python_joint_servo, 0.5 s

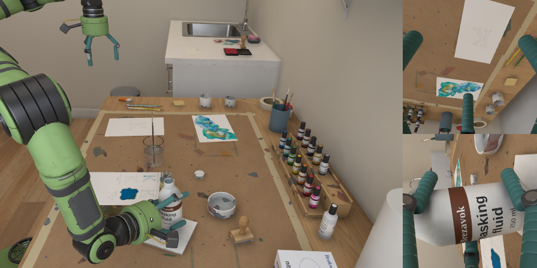R joints 33 102 -116 96 -97 -68 57, 292 -564 81, 97 1 -25, -19 -61 -77, 74. L joints 107 9 -86 86 106 -98 78, 441 -30 293, 0 0 -100, 0 100 0, 102. Torso joints 689. Camera -114 -975 622, 66 56 -50, 67 -74 4
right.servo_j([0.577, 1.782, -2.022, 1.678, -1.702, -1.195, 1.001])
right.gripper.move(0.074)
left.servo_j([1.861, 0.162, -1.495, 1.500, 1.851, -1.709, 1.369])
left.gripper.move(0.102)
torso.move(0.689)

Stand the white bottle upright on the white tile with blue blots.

right.servo_j([0.565, 1.773, -2.047, 1.651, -1.696, -1.242, 1.074])
right.gripper.move(0.073)
left.servo_j([1.862, 0.163, -1.495, 1.501, 1.851, -1.709, 1.370])
